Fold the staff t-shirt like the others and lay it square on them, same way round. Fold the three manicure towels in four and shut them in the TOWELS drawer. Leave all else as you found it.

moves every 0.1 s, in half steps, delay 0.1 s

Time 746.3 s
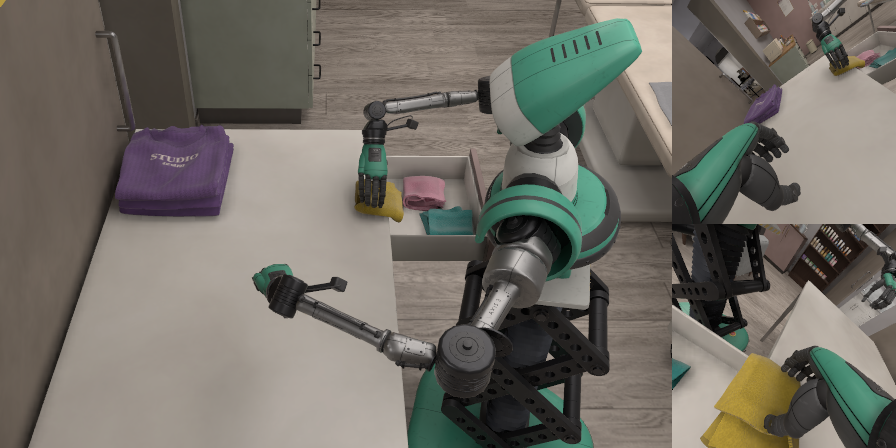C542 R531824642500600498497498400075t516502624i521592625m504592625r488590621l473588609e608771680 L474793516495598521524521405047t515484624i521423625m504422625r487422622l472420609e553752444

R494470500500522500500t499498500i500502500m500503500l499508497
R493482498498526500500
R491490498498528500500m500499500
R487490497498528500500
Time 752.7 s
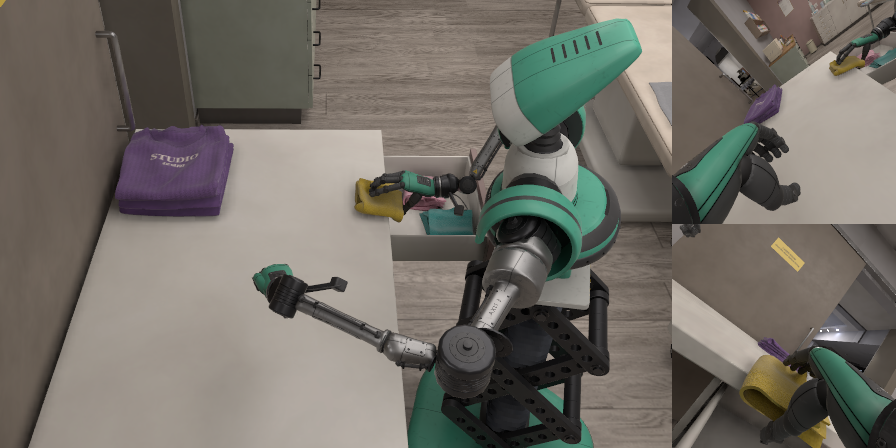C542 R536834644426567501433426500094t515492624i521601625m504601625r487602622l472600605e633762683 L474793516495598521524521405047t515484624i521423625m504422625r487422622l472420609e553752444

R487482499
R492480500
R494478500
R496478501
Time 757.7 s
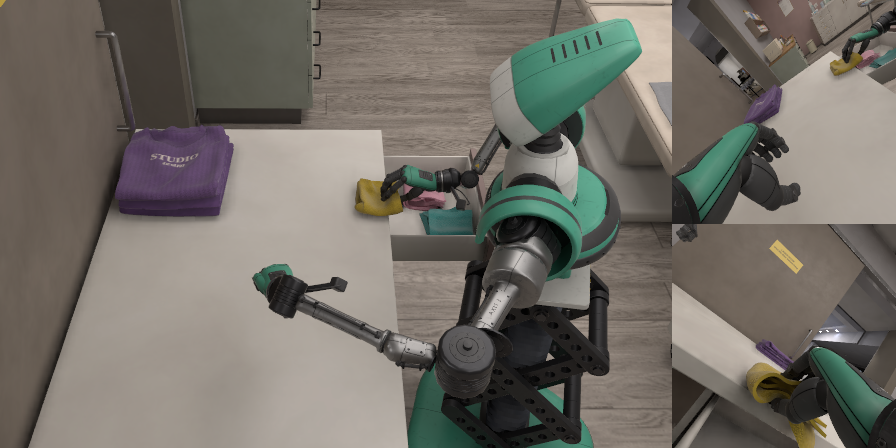C542 R537829643426567501433426500011t515529626i521555627m504556626r487555622l472549610e634757684 L474793516495598521524521405047t515484624i521423625m504422625r487422622l472420609e553752444

R502502501m500493499r500494500
Ri499497499m500493499r500495499
Rt502522494i498489496m501495497
Rt504537486i498481492m501491494
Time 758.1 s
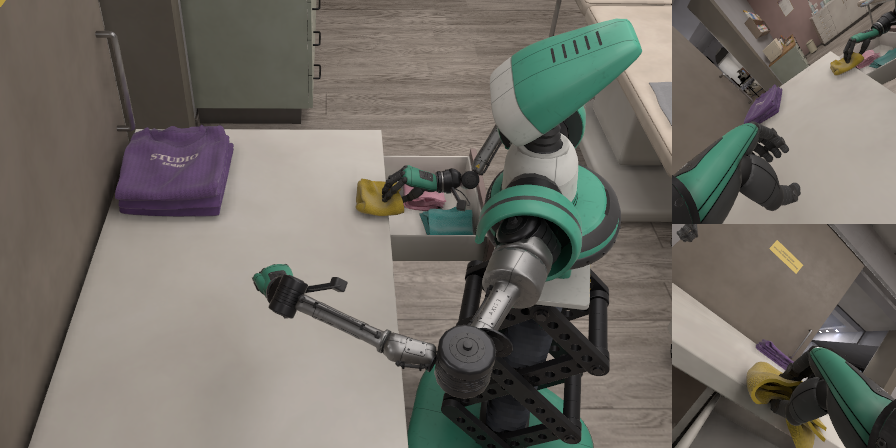C542 R538829643425567501433425500010t515527626i522553626m504552627r487549623l473548610e634757684 L474793516495598521524521405047t515484624i521423625m504422625r487422622l472420609e553752444

Rt506548476i497475487m501488492
hold
Ri499474487m502486492
Rm503487493
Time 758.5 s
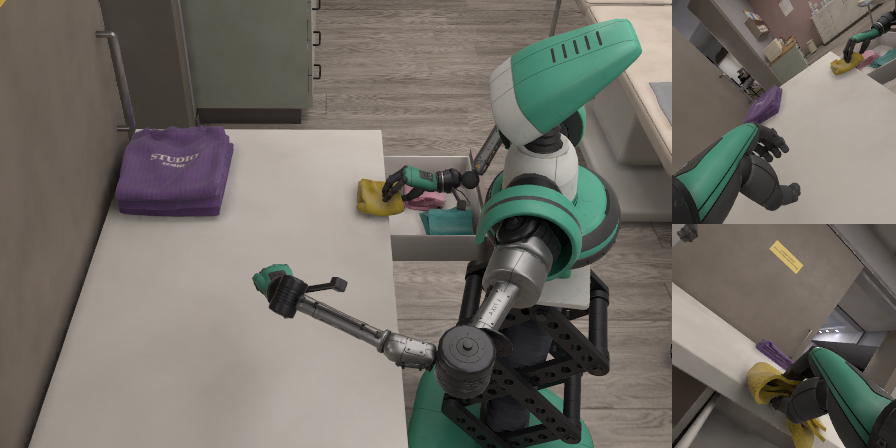C542 R538829643425567501433425500005t514532625i521552626m502552626r487549622l473548610e634757684 L474793516495598521524521405047t515484624i521423625m504422625r487422622l472420609e553752444

Rm503486493
Rt506545477i497473487r502493497
hold
hold
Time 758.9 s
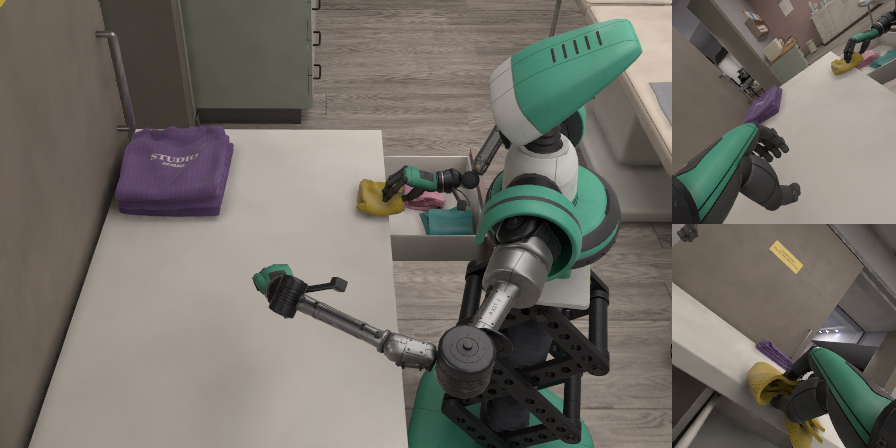C542 R538829644425567501433425500005t516532625i522552626m509552626r487548622l473548610e634757684 L474793516495598521524521405047t515484624i521423625m504422625r487422622l472420609e553752444

Rt505545476
hold
R500496500500500498500
R496488501499500496500
R490478502499500494500
R486466503500500492500
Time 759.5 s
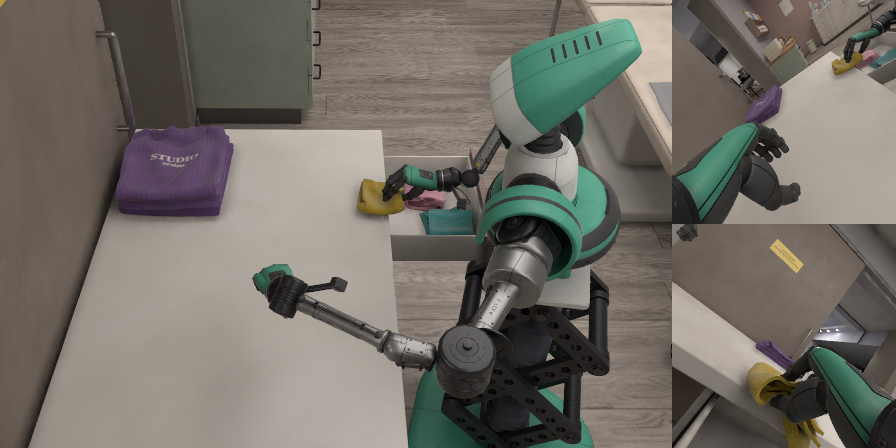C542 R538828644426568501432426500005t516532625i522552626m509552626r488546621l473548610e634756684 L474793516495598521524521405047t515484624i521423625m504422625r487422622l472420609e553752444

R483460504499500490500
R481460505498500486500
R475462506500500484500
R471466509499500482500
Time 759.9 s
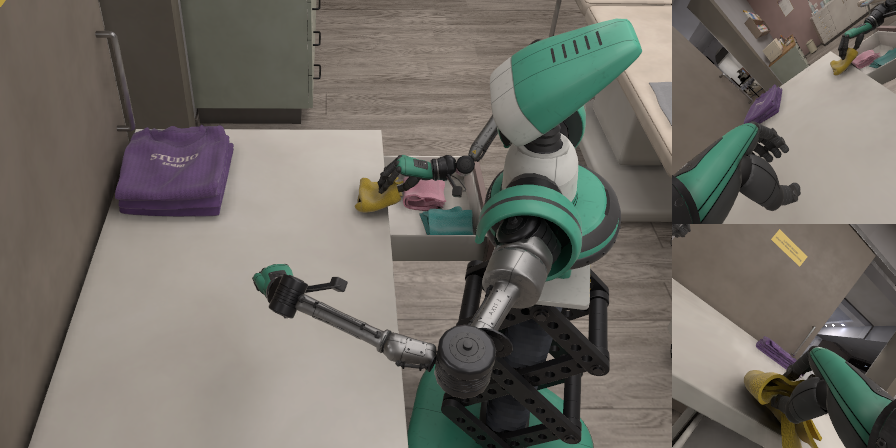C542 R534821644432573500427432501005t516532625i522552626m509552626r488545621l473548610e635749685 L474793516495598521524521405047t515484624i521423625m504422625r487422622l472420609e553752444

R468468510501500479500
R464468511500500477500
R463468509500498477500
R465472509500498477500t505546476
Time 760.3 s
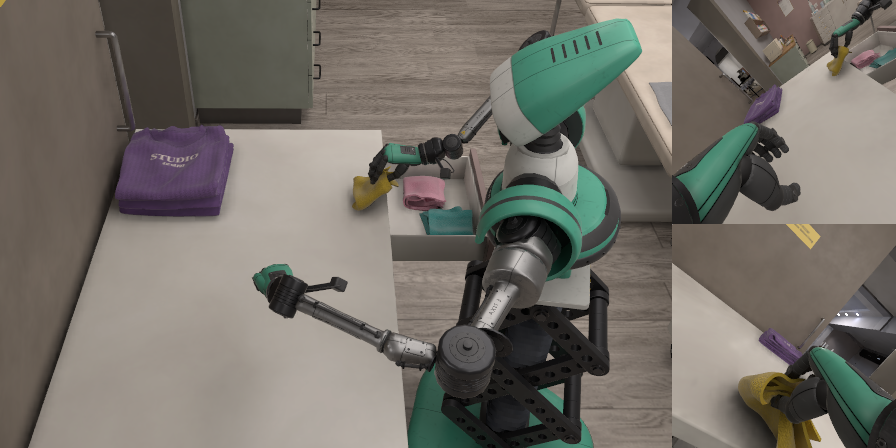C542 R528815646444583500417444501005t516531625i522552626m509552626r488545620l473548610e635744685 L474793516495598521524521405047t515484624i521423625m504422625r487422622l472420609e553752444

R468476510500498477500
R473480509500498477500
R479486507501494479500
R485490506501488481500
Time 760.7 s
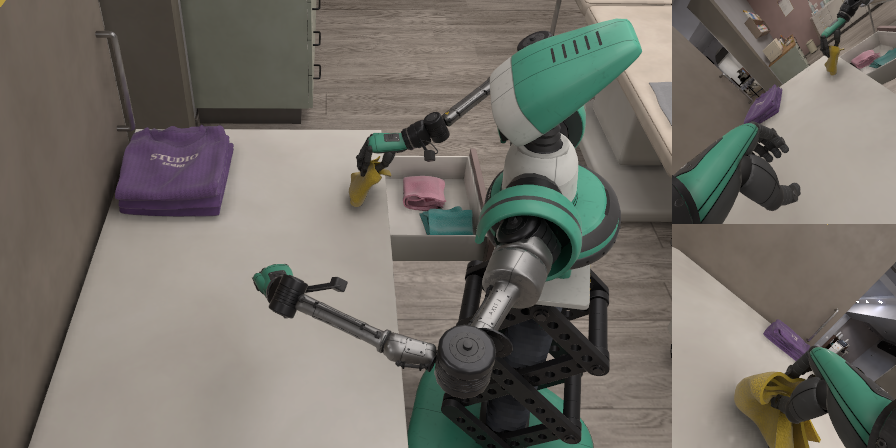C542 R522810648459591500409459499005t516531625i522551626m509551626r488544620l473548610e633744685 L474793516495598521524521405047t515484624i521423625m504422625r487422622l472420609e553752444

R487492507502484485500
R490492509502482485500
R490492509502482485500
R491494506502482485500
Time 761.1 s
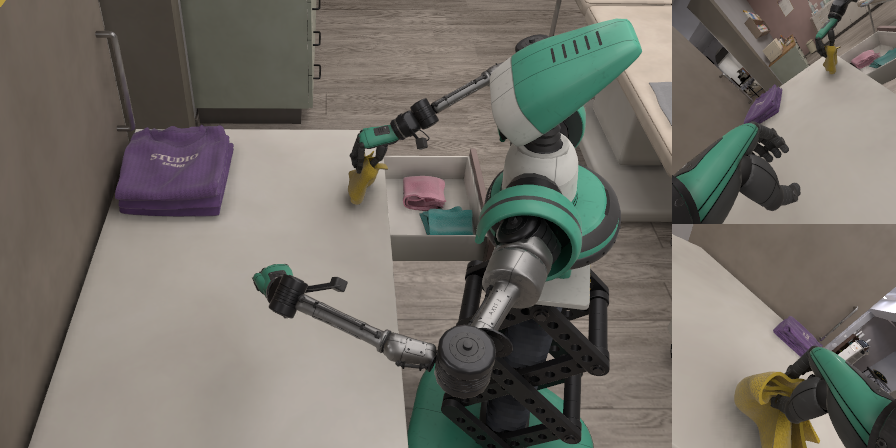C542 R519808649470595497405470488005t516531625i522551626m509551626r488544620l473548610e631747685 L474793516495598521524521405047t515484624i521423625m504422625r487422622l472420609e553752444

R493496506502482485500
R497498505502482485500
R499498502501480487500
R500498502502478493500
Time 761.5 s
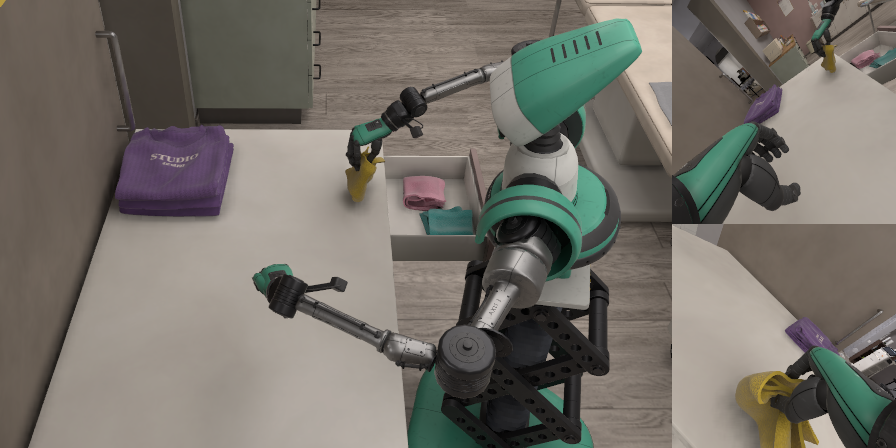C542 R518808651481598495405480475005t517531625i522551626m509551626r488544620l473548610e628750686 L474793516495598521524521405047t515484624i521423625m504422625r487422622l472420609e553752444

R502500501501476498500
R505500503501476498500
R507500502501476498500
R507500502501476498500
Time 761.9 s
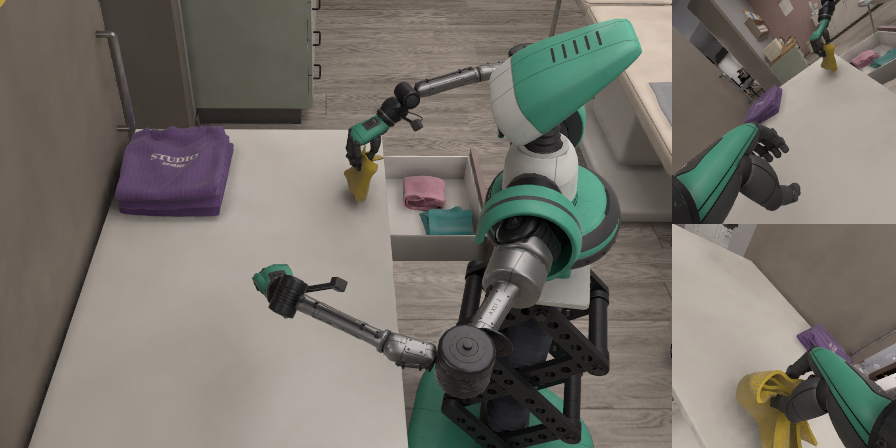C542 R519807651485599493410484459005t517531625i522551626m508551626r488544620l473548610e627752686 L474793516495598521524521405047t515484624i521423625m504422625r487422622l472420609e553752444

R509500502501478498500
R511500501501478498500
R513500503501476498500
R515500500501476498500
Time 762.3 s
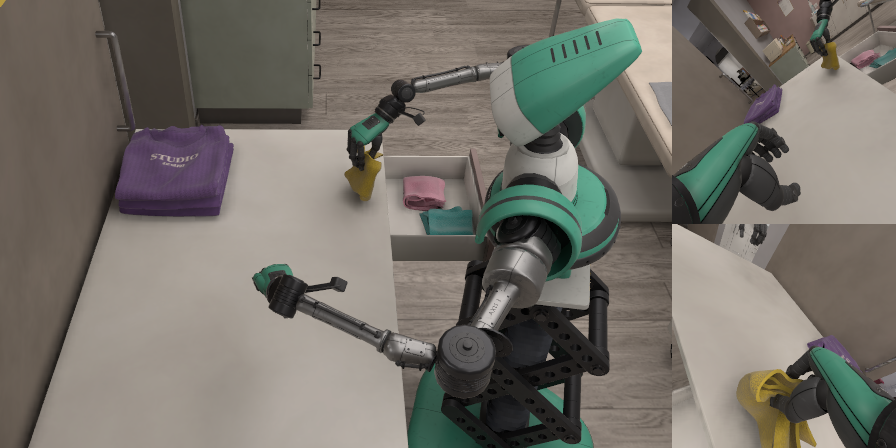C542 R520807651488599491418485444005t518531625i522551626m508551626r489543620l473548610e626753685 L474793516495598521524521405047t515484624i521423625m504422625r487422622l472420609e553752444

R516500500502476500500
R518500499502476500500
R516500500501480498500
R514500498500484498500
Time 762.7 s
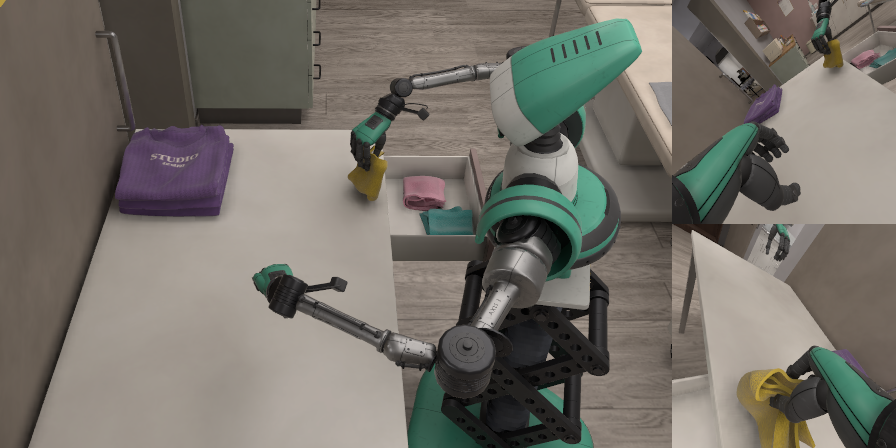C542 R524807651490599490429486430005t518531625i522551626m508551625r489543620l473548610e625754685 L474793516495598521524521405047t515484624i521423625m504422625r487422622l472420609e553752444

R510500498500488498500
hold
hold
R500498502
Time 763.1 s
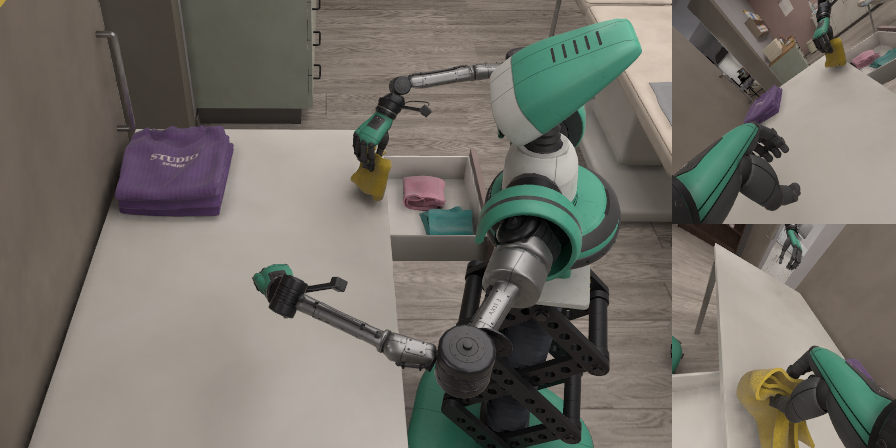C542 R526808651492599489436487425005t519531625i522551626m508551625r489543620l473548610e625755685 L474793516495598521524521405047t515484624i521423625m504422625r487422622l472420609e553752444

hold
hold
hold
hold
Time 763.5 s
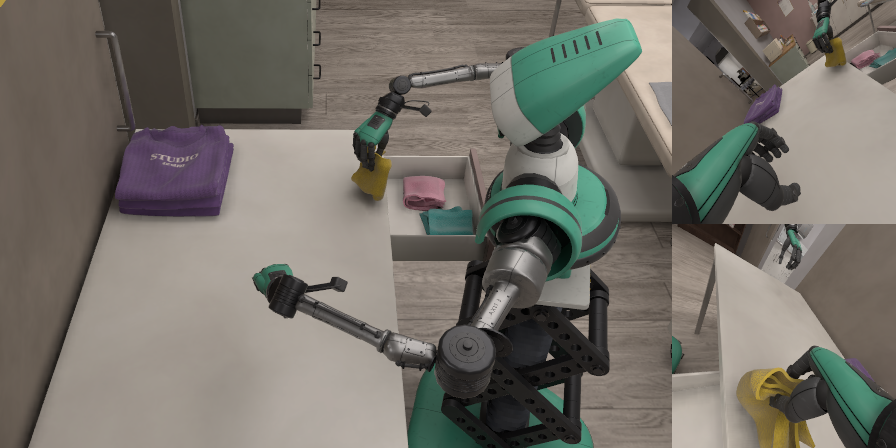C542 R526807651492599489436487425005t519531625i522551626m508551625r489543620l473548610e625755685 L474793516495598521524521405047t515484624i521423625m504422625r487422622l472420609e553752444

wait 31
R508500500500496500500
R518500499499490502500
R529500499499484502500
R537500499498480500500
R539502500498478500500
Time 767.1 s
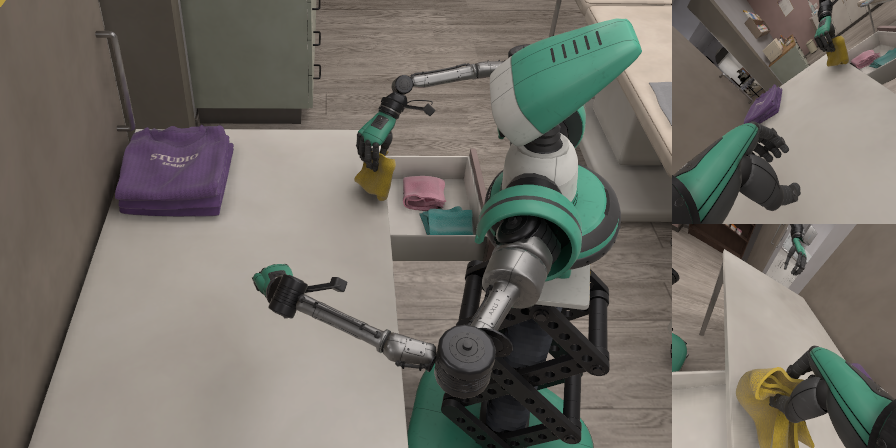C542 R529808651491599488441485421005t519531625i522551626m508551625r489543620l473548610e627752686 L474793516495598521524521405047t515484624i521423625m504422625r487422622l472420609e553752444

R539504500496478501500
R539504500496478501500
R541504500496478501500
R541504500496478501500
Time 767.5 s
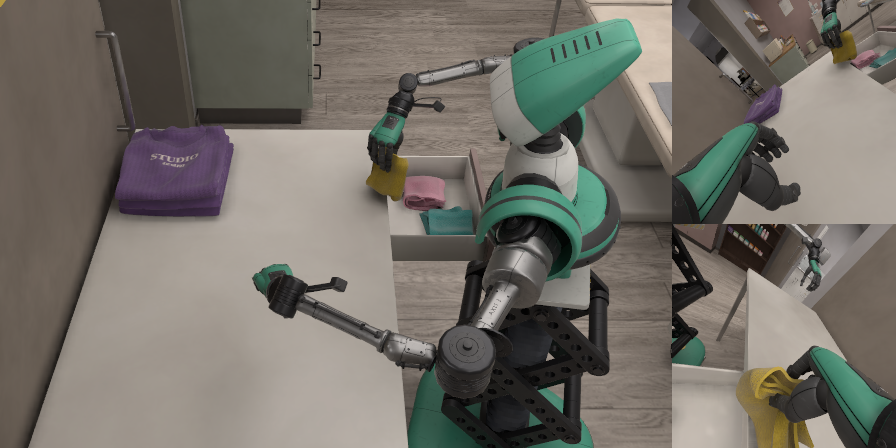C542 R538808651492598484454483413005t519531625i522552626m508550625r489543620l473548610e630748686 L474793516495598521524521405047t515484624i521423625m504422625r487422622l472420609e553752444

R541506500496478501500
R539506500498478500500
R539506498498476500500
R541506498496478501500
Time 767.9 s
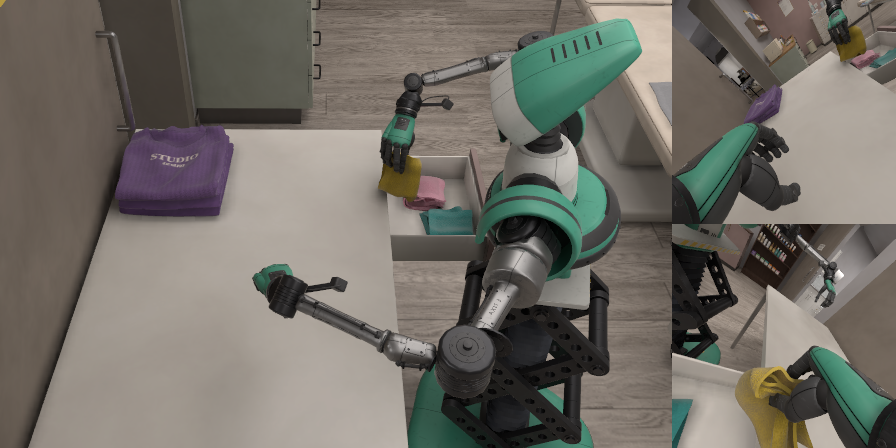C542 R546809651494598481469480407004t520531625i522552626m508550625r489543619l473548610e632744685 L474793516495598521524521405047t515484624i521423625m504422625r487422622l472420609e553752444

R541506500496480501500
R542506502494484501500
R543508499492488500500
R545512499490490501500
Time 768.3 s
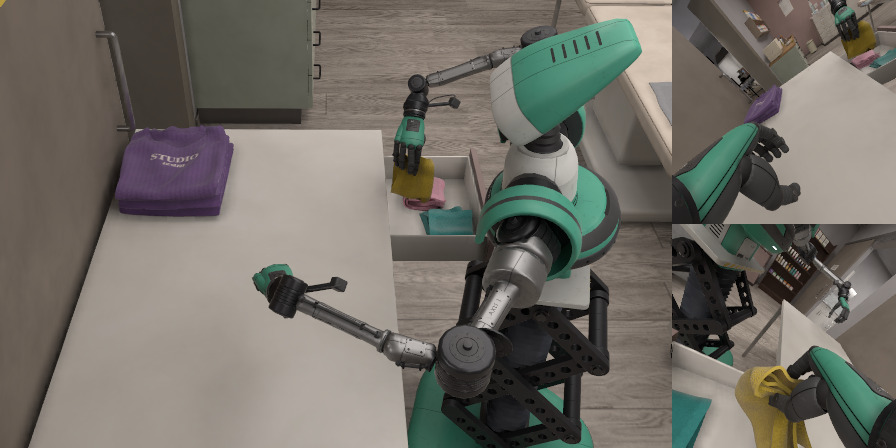C542 R555810650495597477483476404004t520532625i522552626m508550625r489543619l473548610e634740685 L474793516495598521524521405047t515484624i521423625m504422625r487422622l472420609e553752444

R547514498490490501500
R545514499490490501500
R544514501490490501500
R544518501490490501500
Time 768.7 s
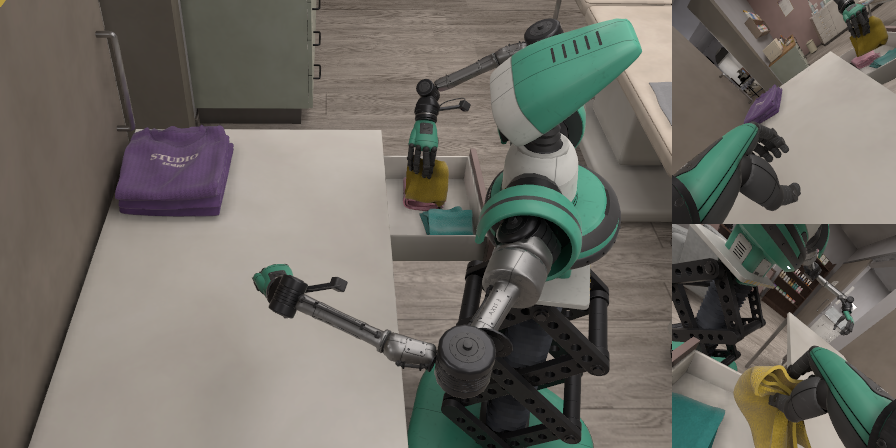C542 R565813650497595469490469405004t520532625i522552626m508550626r489543619l473548610e636735684 L474793516495598521524521405047t515484624i521423625m504422625r487422622l472420609e553752444

R541520500492490500500
R537522499492490500500
R535522499490490501500
R531526500489494499500
